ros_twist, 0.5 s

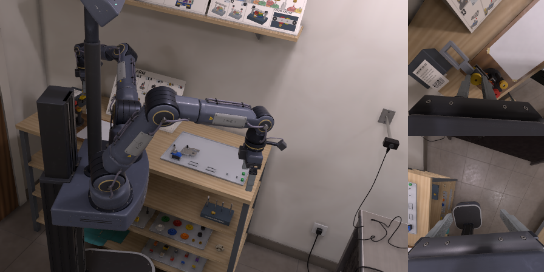R 528 -189 359, 0 0 -100, 0 -100 0, 110. L -246 688 181, 0 0 -100, 36 -93 0, 25. Base. Camera 272 -1218 1136, 7 85 -52, 99 -1 13

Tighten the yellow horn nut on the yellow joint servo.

right_twist: {linear: {x: 0.000, y: 0.000, z: 0.000}, angular: {x: 0.00, y: 0.00, z: 0.00}}
right_gripper: {position: 0.110}
left_twist: {linear: {x: 0.000, y: 0.000, z: 0.000}, angular: {x: 0.01, y: 0.00, z: -1.20}}
left_gripper: {position: 0.040}
cmd_vel: {linear: {x: 0.000, y: 0.000}, angular: {z: 0.000}}
